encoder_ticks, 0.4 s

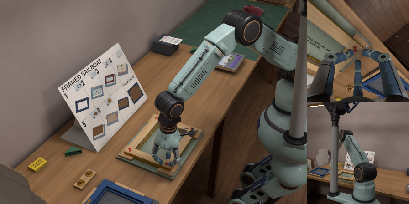R joints -57 42 85 -10 49 -38, 297 486 67, 2 0 -100, -20 98 0, 24, tips 0 -20 147, 18 10 147, -17 10 147. Torso joints 281. Base. Camera -107 1350 1021, 38 -71 -59, -88 -47 0
1394,2527,3016,1939,2602,1613,24,0,-20,147,18,10,147,-17,10,147,281,0,0,2048

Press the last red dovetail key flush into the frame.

1391,2549,3002,1950,2598,1609,25,0,-20,147,18,10,147,-18,10,147,281,0,0,2048
